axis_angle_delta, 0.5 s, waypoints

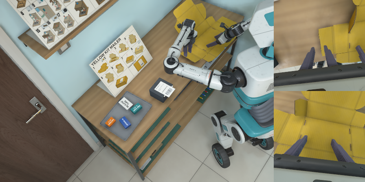R 548 16 33, 57 28 -77, 45 -89 1, 92. L 487 246 92, 1 1 -100, 42 -91 0, 35. Base. Camera -531 778 1400, 56 -6 -83, -34 -93 -15

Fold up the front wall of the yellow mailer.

right position: -6.6 -6.3 -0.3; rotation: -0.34 0.15 0.93 33.6; gripper: 0.0
left position: 5.7 -11.0 0.9; rotation: 0.43 -0.90 -0.01 3.3; gripper: 9.2
base: 0.0 0.0 0.0
